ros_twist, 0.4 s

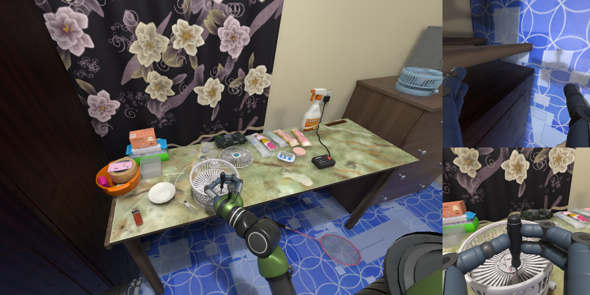R 548 -162 877, 99 -14 -1, -14 -99 0, 10, tips 0 -14 128, 12 13 130, -12 12 129. L 412 216 439, 50 -1 -86, -86 2 -50, 126, tips 0 75 145, 12 -74 147, -12 -74 147. Camera 113 -25 1355, 76 -23 -60, -29 -96 0

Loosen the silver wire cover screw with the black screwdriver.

right_twist: {linear: {x: 0.005, y: 0.008, z: 0.001}, angular: {x: 0.01, y: -0.01, z: 0.93}}
right_gripper: {position: 0.000}
right_thumb: {thumb_x: 0.000, thumb_y: 0.000, thumb_z: 0.000}
right_index: {index_x: 0.000, index_y: 0.000, index_z: 0.000}
right_middle: {middle_x: 0.000, middle_y: 0.000, middle_z: 0.000}
left_twist: {linear: {x: -0.001, y: 0.000, z: 0.001}, angular: {x: 0.00, y: 0.00, z: 0.00}}
left_gripper: {position: 0.126}
left_thumb: {thumb_x: 0.000, thumb_y: 0.000, thumb_z: 0.000}
left_index: {index_x: 0.000, index_y: 0.000, index_z: 0.000}
left_middle: {middle_x: 0.000, middle_y: 0.000, middle_z: 0.000}
